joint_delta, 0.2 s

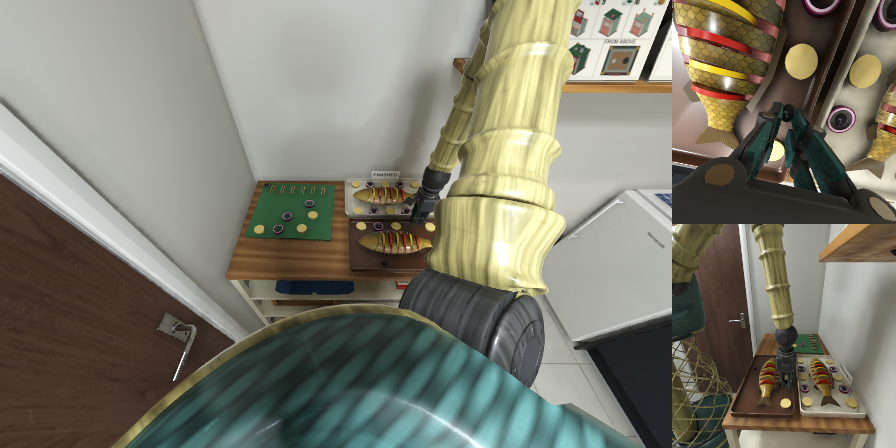R joints 144 45 -43 114 2 -10 -110, 367 -711 62, 1 0 -100, 75 -66 1, 15. Torso joints 826. Base. Head -40 51. Camera 108 -51 789, 49 -41 -77, -65 -76 0

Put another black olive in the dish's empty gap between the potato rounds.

R495506498496494504496497 B500500500
